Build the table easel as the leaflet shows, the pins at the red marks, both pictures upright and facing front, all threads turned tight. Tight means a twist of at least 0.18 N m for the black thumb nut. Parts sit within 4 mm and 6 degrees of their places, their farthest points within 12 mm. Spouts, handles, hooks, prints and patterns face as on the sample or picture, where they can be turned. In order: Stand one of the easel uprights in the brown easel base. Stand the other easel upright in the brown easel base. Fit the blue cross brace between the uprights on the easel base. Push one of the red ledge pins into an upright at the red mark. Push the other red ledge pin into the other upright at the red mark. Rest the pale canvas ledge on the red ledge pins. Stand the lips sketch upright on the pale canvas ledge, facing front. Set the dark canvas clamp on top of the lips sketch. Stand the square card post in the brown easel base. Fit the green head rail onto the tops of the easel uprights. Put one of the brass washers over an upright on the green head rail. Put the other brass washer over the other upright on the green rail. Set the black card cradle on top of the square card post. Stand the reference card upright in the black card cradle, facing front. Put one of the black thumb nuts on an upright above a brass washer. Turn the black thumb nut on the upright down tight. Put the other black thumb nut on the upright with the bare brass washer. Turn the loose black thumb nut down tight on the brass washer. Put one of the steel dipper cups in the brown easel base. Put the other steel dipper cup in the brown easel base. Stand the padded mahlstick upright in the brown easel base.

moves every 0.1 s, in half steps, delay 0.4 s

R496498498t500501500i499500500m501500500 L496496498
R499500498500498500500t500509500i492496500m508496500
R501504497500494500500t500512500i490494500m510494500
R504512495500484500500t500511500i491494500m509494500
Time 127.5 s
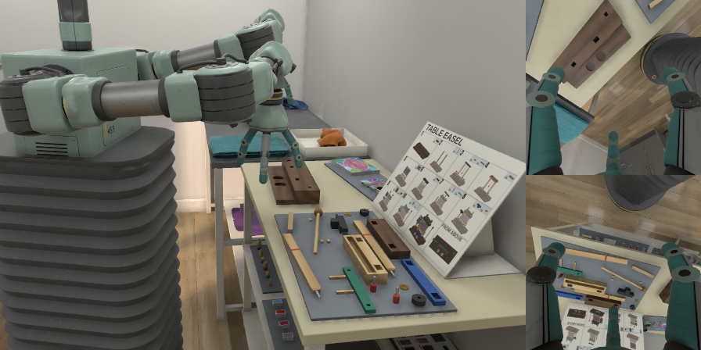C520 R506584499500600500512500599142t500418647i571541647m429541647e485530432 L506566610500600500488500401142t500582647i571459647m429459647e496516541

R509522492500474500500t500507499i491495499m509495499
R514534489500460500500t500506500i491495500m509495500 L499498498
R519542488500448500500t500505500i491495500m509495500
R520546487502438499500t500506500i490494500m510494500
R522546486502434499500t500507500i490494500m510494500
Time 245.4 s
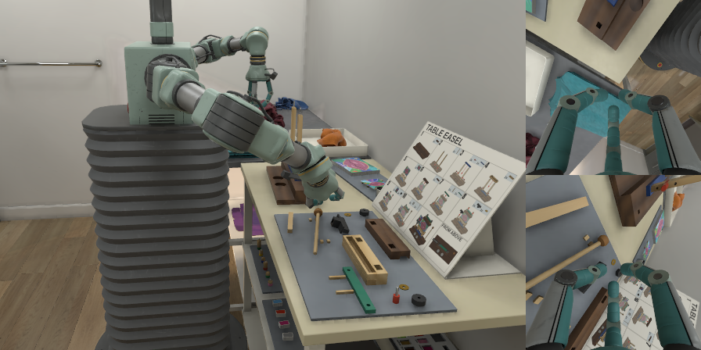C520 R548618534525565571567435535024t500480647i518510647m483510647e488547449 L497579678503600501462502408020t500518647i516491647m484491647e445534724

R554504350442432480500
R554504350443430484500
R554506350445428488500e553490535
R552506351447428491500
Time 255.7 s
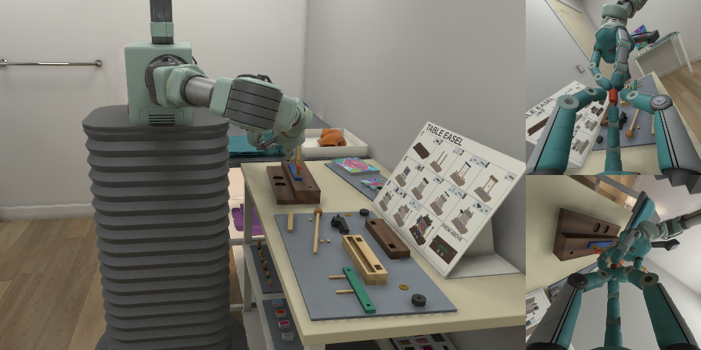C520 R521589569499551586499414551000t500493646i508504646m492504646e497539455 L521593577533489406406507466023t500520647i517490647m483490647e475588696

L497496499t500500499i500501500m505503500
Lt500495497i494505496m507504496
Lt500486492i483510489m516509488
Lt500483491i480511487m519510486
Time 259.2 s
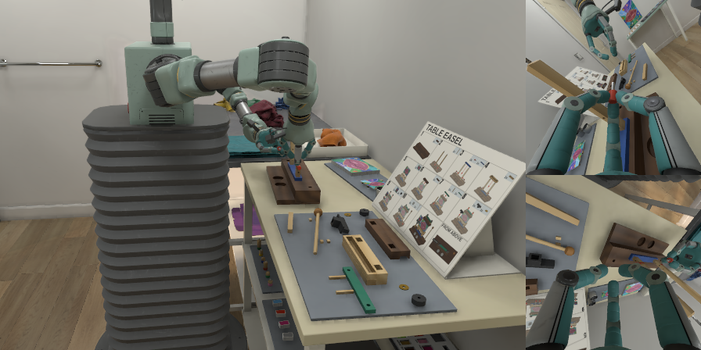C520 R530601565505590544502456590020t500482646i515509646m484509647e514522474 L517607617536505407410527467007t500512646i512493646m492495646e460563717

R494572525 L543534617525488494500e501484502
R494546520 L558532579516488499500e531498492
R495522518 L556526540508490502500
R496508517 L546518513t501480488i475517480m522514483
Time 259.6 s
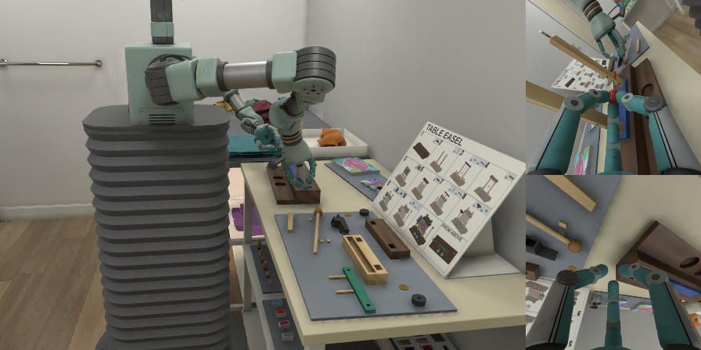C520 R536624573532593519488484598020t500482646i515509646m484509647e530531504 L516612644541516410414540468007t500512646i512493646m492495646e448554723

R495502510 L526508500
L511502495
Ri500503501
R497498502i501504501m501503500 L499498498
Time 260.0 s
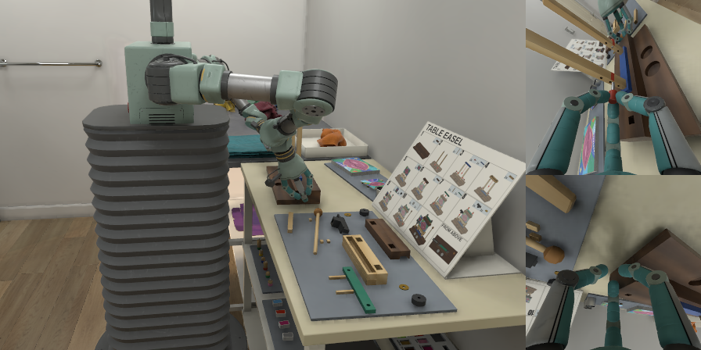C520 R536634577539590520485485598020t500482646i515509646m484509647e532543510 L524618660546525415417545468007t500512646i512493646m492495646e449553723

Ri501505501
Ri501506501m501504500
hold
Ri502507502m501505501
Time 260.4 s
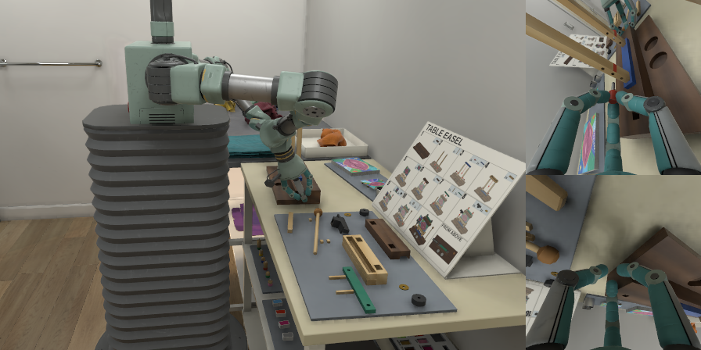C520 R535634578539590520485485598018t500482647i515506646m484507646e532543511 L528620661547525416417545467007t500512646i512493646m492495646e452554722

hold
Ri502508502m502505501
Rm502505501
Rm502506501
Ri502508501 L500496496
L501496487502500499500t501479488m522513483
Ri501508502 L503496479t501479488
Rm501504500 L504498476t501479488
L503498479t501480488
L501498483t501479488
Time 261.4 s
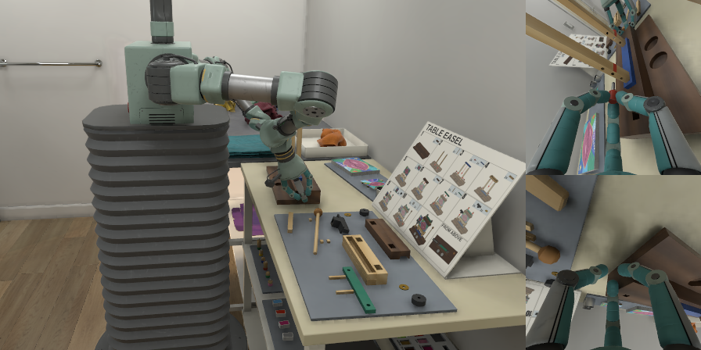C520 R536634578539590520485485598019t500482647i516508646m484509647e532543511 L528620660547525416417545467007t500512646i512493646m492495646e452554722

Ri501504500m500502499 L501496487501500502500t501479488m522513484
Rm500501499 L501496490t501479488i475518480
Ri501503500m499500500 L499496491t501480488
Ri501503501 L498496489t501480488
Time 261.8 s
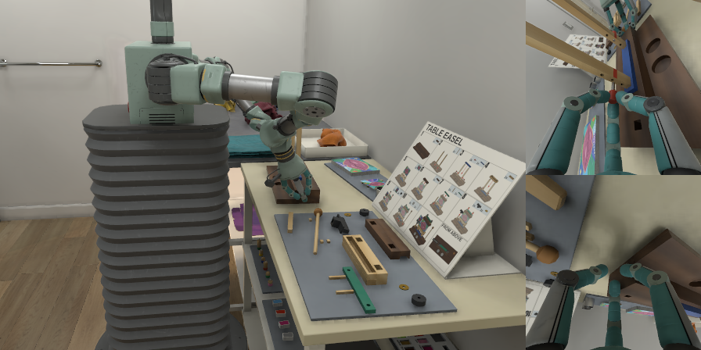C520 R535634579539590520485485598021t500482647i516511647m485511647e533543511 L528620657547525416417546467007t500512646i512493646m492495646e453554721

Ri501503501m499500501 L495494489t501480488
Ri501503501 L495494489t501480488
Rm499500500 L494494487t501480488
Ri501503501m499500500 L497496488t501480488
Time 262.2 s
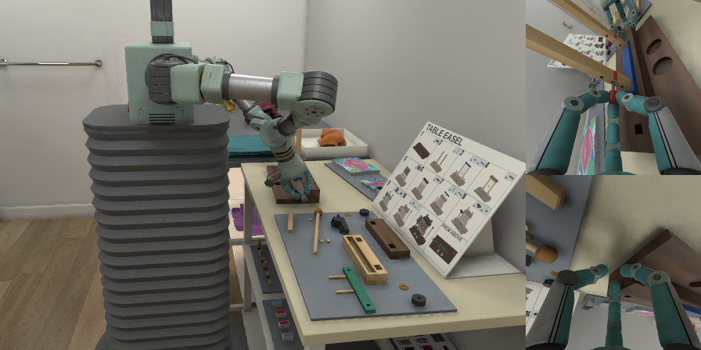C520 R535634579539590520485485598021t500482647i516511647m485511646e533543511 L529620657547526416417545467007t500512646i512493646m492495646e453554721

L499496484t501480488m521513484
Rm500499500 L501498487t501480488
Ri501502501 L501498487t501480488
Lt501480488
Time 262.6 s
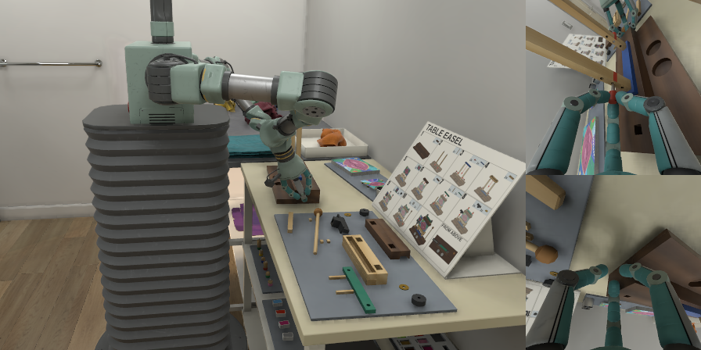C520 R535634579539590520485485598020t500482647i516510647m485510646e533543511 L528619656548526416417545467007t500512646i512493646m492495646e453554722

L501498490t501480488
Lt502480488
Lt502480488
Lt502480488
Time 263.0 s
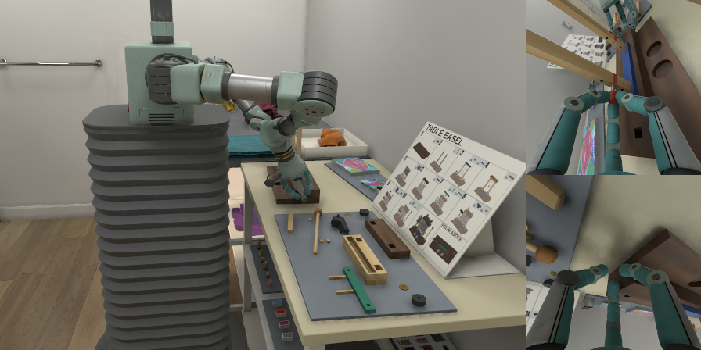C520 R535634579539590520485485598020t500482647i516509647m484509646e533543511 L528619655547526416417545467007t500512646i512493646m492495646e453554721

Lt502480488
Ri501504501 Lt502480488m521513485
Ri501505501m500501501 Lt502480488
Lt502480488
L497498492t502480488
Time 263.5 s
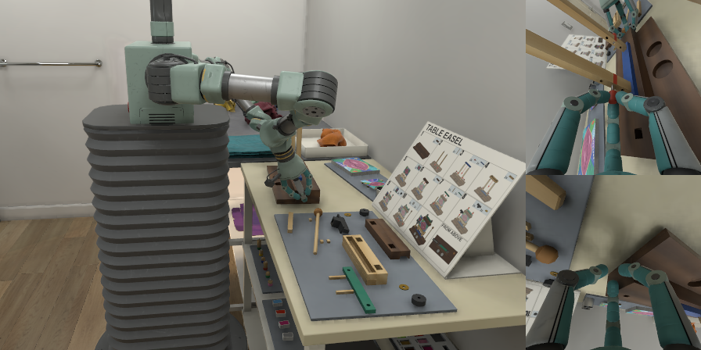C520 R535634579539590520485485598019t500482647i516508647m484508646e532543511 L529619654547526416417545467007t500512646i512493646m492495646e454554721

Rm500502500 L499498487t502480488
L500498478t502480488
L501496471t502480488
Ri501506500 L500496467t502480488
L500496469t502480489
Rm501504501 Lt502480489
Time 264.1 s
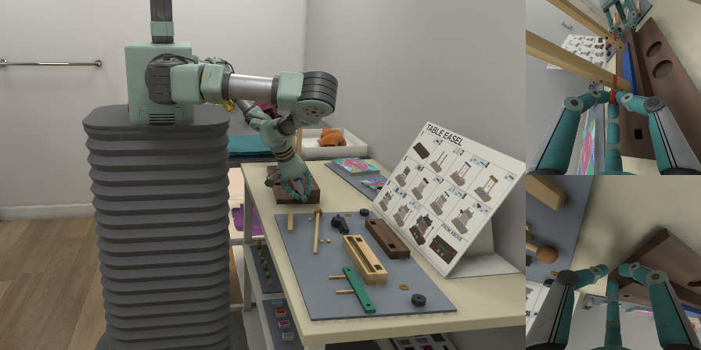C520 R535634579539590520485485598019t500482647i516508647m484508647e532543511 L529619654547526416417545467007t500512646i511493646m492495646e454554721

Ri501509502m501506501 Lt502481489
Lt502481489m522513484
Ri501511502m500508501 Lt502481489i477520481
Ri501511502 Lt501481489
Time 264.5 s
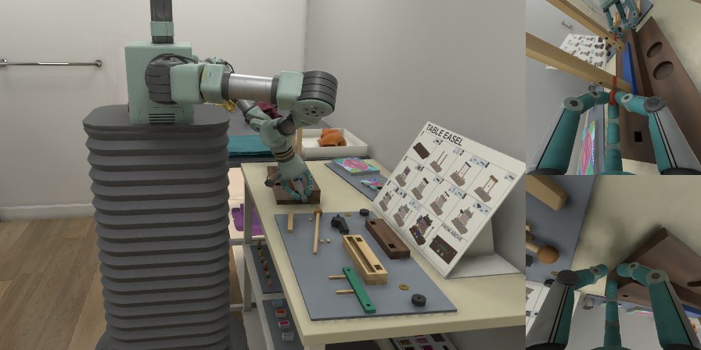C520 R535634578539590520485485598018t500482647i515506645m484506646e532543511 L529620652548526416417545467007t500511645i510492645m491495646e454554721

Ri501512502m500509501 Lt501481489
Ri501512503 Lt501481489
Ri501513503m501510502 Lt501481489
Ri502514503m501511502 Lt501481489
L500496481t501481489i478520481
Ri502514502m501511501 L501496476t501481489m523512484
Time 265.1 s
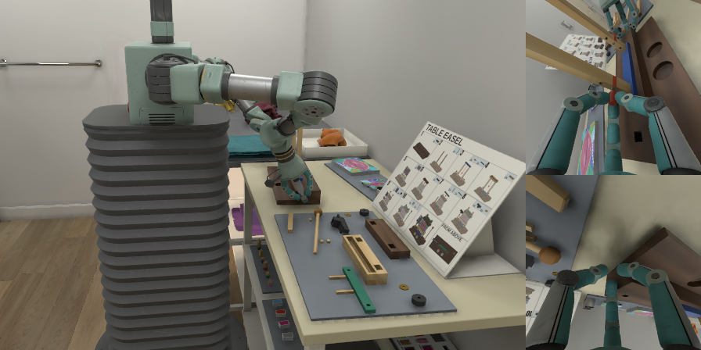C520 R535634578539590520485485598018t500482647i515506646m484506646e532543510 L529619652548527416417545467007t500511645i510492645m491495646e454554721

Ri502514502m501512501 L502496470t501481489
Ri502515502 L501496464t501481489i478521481
L501498461i476516483m525515481
Ri502515502m501512501 L499496465
L500496469
Ri502515502m501512501
